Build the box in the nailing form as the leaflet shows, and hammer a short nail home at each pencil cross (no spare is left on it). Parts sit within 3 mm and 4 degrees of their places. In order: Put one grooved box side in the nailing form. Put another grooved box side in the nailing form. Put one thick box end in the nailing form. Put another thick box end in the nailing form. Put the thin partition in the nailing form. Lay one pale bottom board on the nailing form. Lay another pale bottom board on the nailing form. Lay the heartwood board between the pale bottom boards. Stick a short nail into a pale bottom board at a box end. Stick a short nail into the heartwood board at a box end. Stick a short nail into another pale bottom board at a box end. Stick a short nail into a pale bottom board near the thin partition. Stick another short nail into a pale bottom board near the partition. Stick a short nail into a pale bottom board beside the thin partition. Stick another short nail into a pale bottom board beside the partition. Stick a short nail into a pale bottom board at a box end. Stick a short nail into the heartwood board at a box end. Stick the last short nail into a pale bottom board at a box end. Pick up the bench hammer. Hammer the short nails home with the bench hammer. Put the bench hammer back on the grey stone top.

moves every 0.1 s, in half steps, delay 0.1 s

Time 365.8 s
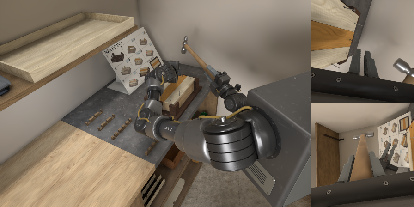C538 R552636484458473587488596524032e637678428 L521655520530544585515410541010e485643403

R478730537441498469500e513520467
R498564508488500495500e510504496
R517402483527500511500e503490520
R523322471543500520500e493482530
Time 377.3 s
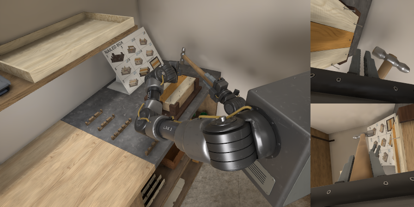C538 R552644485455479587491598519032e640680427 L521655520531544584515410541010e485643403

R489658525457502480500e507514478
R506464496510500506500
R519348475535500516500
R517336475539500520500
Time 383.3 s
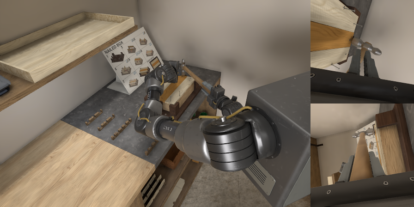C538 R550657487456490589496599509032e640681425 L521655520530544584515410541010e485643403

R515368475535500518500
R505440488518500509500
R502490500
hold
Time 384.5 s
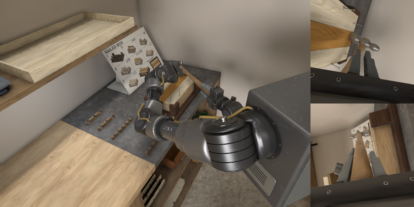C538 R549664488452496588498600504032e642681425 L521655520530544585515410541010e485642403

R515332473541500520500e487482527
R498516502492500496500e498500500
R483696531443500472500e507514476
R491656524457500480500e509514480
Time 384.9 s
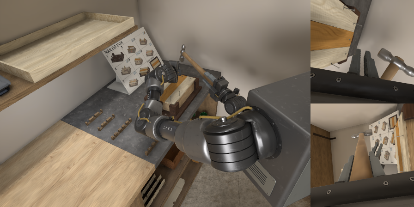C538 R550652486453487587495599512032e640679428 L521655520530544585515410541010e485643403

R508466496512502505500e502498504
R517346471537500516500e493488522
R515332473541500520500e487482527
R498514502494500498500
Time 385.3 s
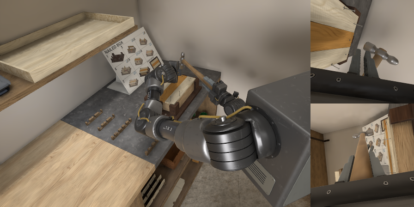C538 R551648486453482587493598517032e641680427 L521655520531544584515410541010e485643403

R485698533445500472500e509514476
R491660524455500478500e511512481
R508466498510500506500e502496508
R517348473537500518500e493488522
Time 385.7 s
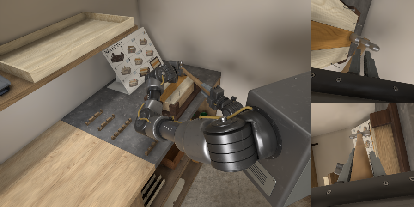C538 R549665489452497588499600503034e642681426 L521655520530544585515410541010e485642403

R515336473541502520500e487484527
R498518502494500496500e498500498
R483698531443500472500e509514476
R491660526457500480500e511514479
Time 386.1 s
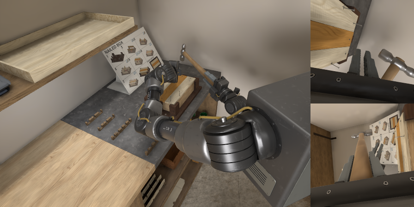C538 R550652486453487587495599512032e641679429 L521654519530544585515410541010e485643403

R508464496512502507500e500498506
R517348473537500516500e493486522
R515332473541500520500e487482527
R498514502494500496500e500500498
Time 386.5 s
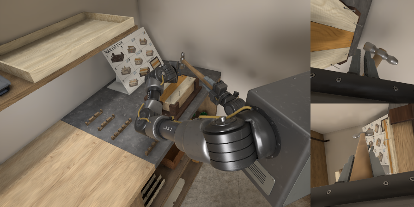C538 R551648486453482587492598516032e642680428 L521655520530544584515410541010e485643403

R485698531445500472500e509516476
R491660524457502478500e511514477
R508468498510500506500e502498504
R517350473537500518500e493486522
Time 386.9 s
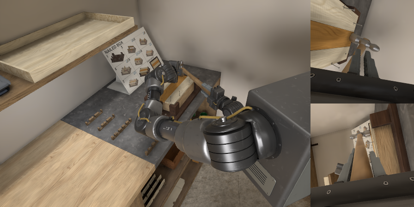C538 R550665489452498588499600502034e642681427 L521655520530544585515410541010e485643403

R515334473541500520500
R498518502494500496500
R483700533445500472500e509516476
R491662526457502480500e509514480
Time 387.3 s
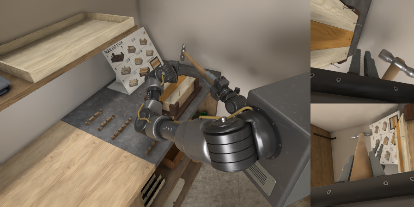C538 R551645485453480586491598518032e641679429 L521655520530544585515410541010e485643403

R508464498512502507500e500496508
R517348473537500516500e495486522
R517308469547500524500e487478533
R513368475537500516500
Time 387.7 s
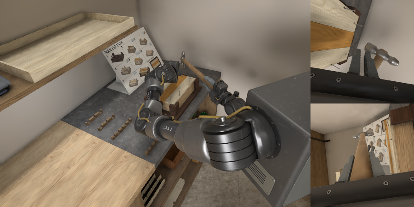C538 R552648486453481586492598517032e642680428 L521655520530544584515410541010e485643403

R505440488
R502490498504500502500
hold
hold
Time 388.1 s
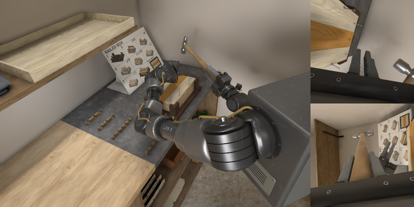C538 R553636484455472584488596526032e641677431 L521655520530544584515410541010e485643403

R488492509 L478490511
R473492521502500502500 L457486526
R452492540500498500500 L439494535
R440494547498498500500 L443508533500502500500
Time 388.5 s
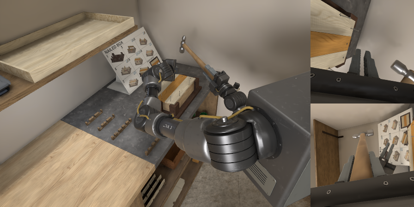C538 R550636487455473585488596525032e639676432 L515653523530544585515410541010e485640404

R446492544500498500500 L463508520
R459492532500500502500 L486502509
R481492515
R492492504
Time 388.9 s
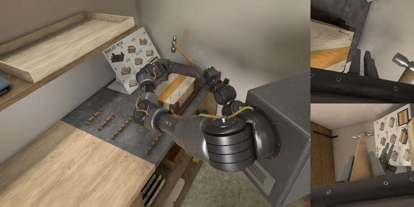C538 R540636495453477585489597520032e631672436 L509655527531544584515410541010e485635407

hold
hold
hold
R500594498475500487500e511518481
R502670498453500474500e517530467
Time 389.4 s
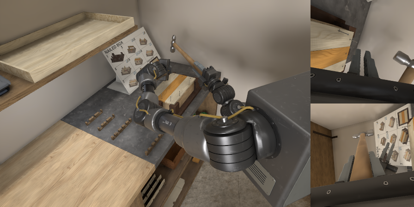C538 R539635495453477585489597520032e630671436 L509655527531544584515410541010e485635407

R504618498469500481500e513522475
R502472500512500505500e500496506
R502394500533500517500e493480524
R500388500537500520500
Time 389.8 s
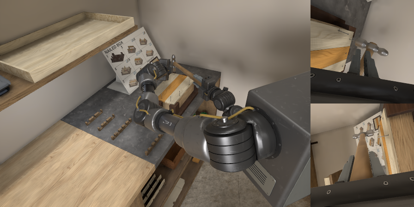C538 R539653495452497588499600503032e632674432 L509655527531544584515410541010e485635407

R500508498502500502500
R500624498465500482500
R502596496473500485500
R502466500516500507500e500494508
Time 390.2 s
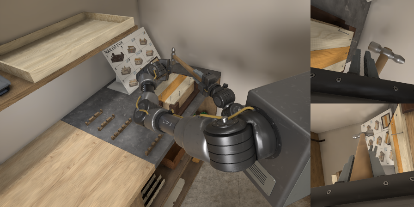C538 R539653495452498588499600502032e631674432 L509655527531544584515410541010e485635407

R502394500533500517500e493478528
R500386500537500520500e491476528
R500508498502500502500e502502498
R500624498465500482500e511522473
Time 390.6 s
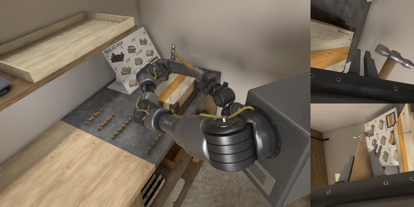C538 R539641495453483586492599515032e631672435 L509655527531544584515410541010e485635407

R502598498473500485500
R502468500514500507500
R502394500533500517500
R502388500535500518500
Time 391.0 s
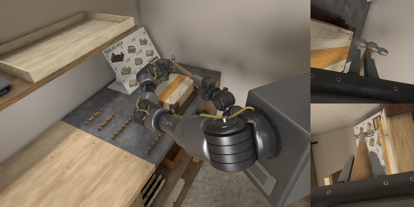C538 R539653495452496588499600504032e632674432 L509655527531544584515410541010e485635407

R500506498502500502500e502500500
R500624498465500482500e511520475
R500594498477500487500e509518480
R502462498523500511500e500498506
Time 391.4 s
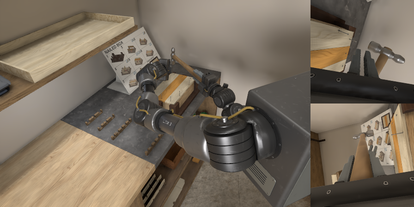C538 R539653495452498588499600502032e632674433 L509655527531544584515410541010e485635407

R502386498543500522500e493482524
R504382498543500524500e491480526
R500514498496500498500e502502496
R498646500449500474500e507522470
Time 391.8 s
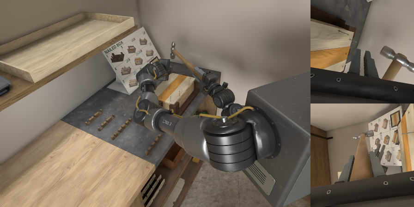C538 R539643495453481586491598517032e631672435 L509655527531544584515410541010e485635407

R498612498461500480500
R502468500514500507500
R504382500543500520500
R504374500547500526500
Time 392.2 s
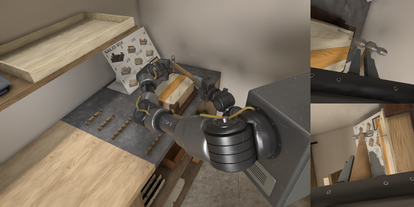C538 R539654495452496588499600504032e632675432 L509655527531544584515410541010e485635407

R500510498500500500500e502502500
R498642498449500474500e507520476
R500610498461500480500
R502468498514500507500
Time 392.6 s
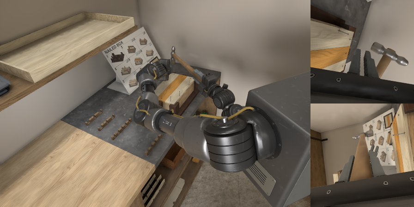C538 R539653495452496588498600504032e632674432 L509655527531544584515410541010e485635407

R504384500543500520500
R502374498547500526500
R500510498500500500500e502500500
R498640498449500474500e509520476
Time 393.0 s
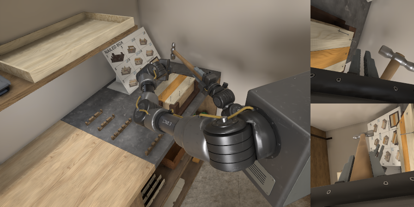C538 R540641495453477586490597520032e631673434 L509655527531544584515410541010e485635407

R504598490463500480500e509516480
R507446484516500509500e500498504
R513352479545500522500e495482524
R511324477555500530500e491474532
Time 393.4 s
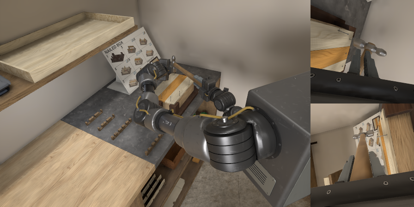C538 R540653494452497588499600503032e632675432 L509655527531544584515410541010e485635407

R509382482541500522500
R506448492
hold
hold
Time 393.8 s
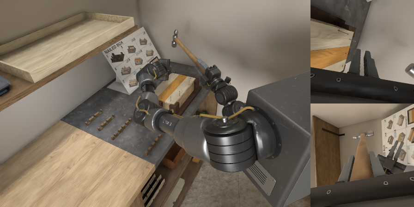C538 R542630490454469584486595527032e631671436 L509655527531544584515410541010e485635407

R500496498
hold
R500496498506500502500
R502494500
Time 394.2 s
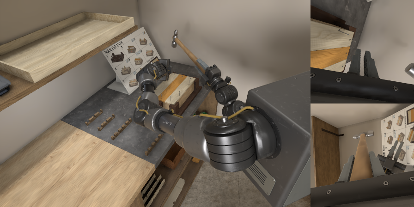C538 R542630491454470584486595526032e630671436 L509655527531544584515410541010e485635407

R500518506500502500500
R485644527463502482500
R476754541432502465500e508532460
R489662523459500478500
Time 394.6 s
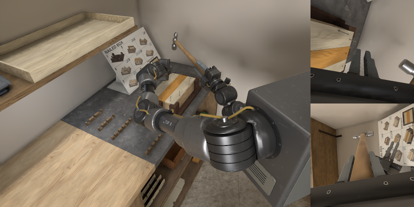C538 R541638493454478586490598519032e630672434 L509655527531544584515410541010e485635407

R508462494514500507500
R519346471541500518500
R517328471547500526500
R498514500500500500500e502500500
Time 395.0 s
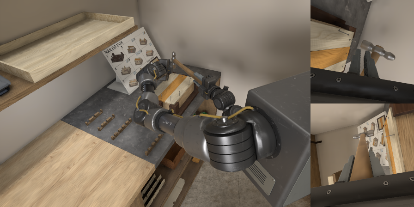C538 R540646494453488588495599511032e631674433 L509655527531544584515410541010e485635407

R481694531449500474500e507518476
R487658525459500478500e507516480
R506464496512500507500e502496506
R519346473541500520500e497482526
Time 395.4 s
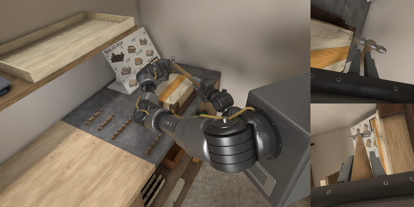C538 R538659496453498588499600502033e632675431 L509655527531544584515410541010e485635407

R517330471547500524500e493478530
R498512500502500500500e502502498
R481696531447500472500e505520472
R489658527457500478500
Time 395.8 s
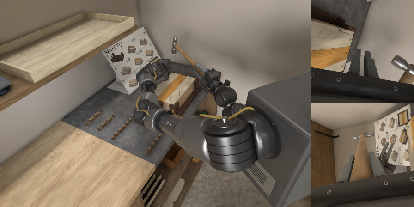C538 R541639492454478586490598519032e631672435 L509655526531544584515410541010e485635407

R506468496510500506500
R519346473541500520500
R517330471547500526500e491478528
R498514500502500502500e502500500
